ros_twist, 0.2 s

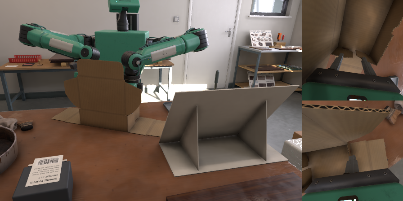R 620 -55 878, 32 -7 -94, -18 -98 1, 0. L 652 172 865, 0 -1 -100, -100 7 0, 60. Base. Camera 1515 339 1246, -93 -9 -37, -11 99 2

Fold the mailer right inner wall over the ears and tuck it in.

right_twist: {linear: {x: -0.048, y: -0.177, z: 0.044}, angular: {x: 0.10, y: 0.35, z: 0.00}}
right_gripper: {position: 0.000}
left_twist: {linear: {x: 0.008, y: -0.002, z: 0.002}, angular: {x: -0.01, y: -0.01, z: 0.00}}
left_gripper: {position: 0.063}
cmd_vel: {linear: {x: 0.000, y: 0.000}, angular: {z: 0.00}}
